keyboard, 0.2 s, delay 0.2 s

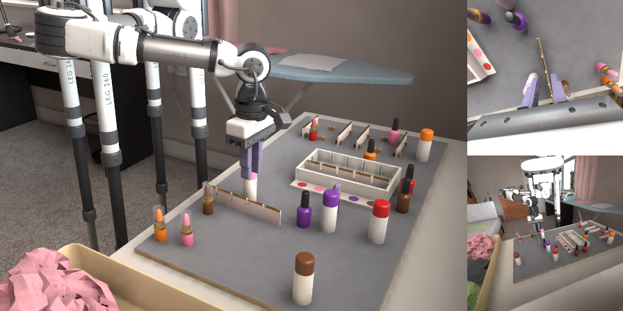R 36 419 813, 1 100 0, -59 1 -81, 24. Base. Camera 540, 0 43 90, 100 0 0

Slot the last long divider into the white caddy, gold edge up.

> a4 f20 w2 e1
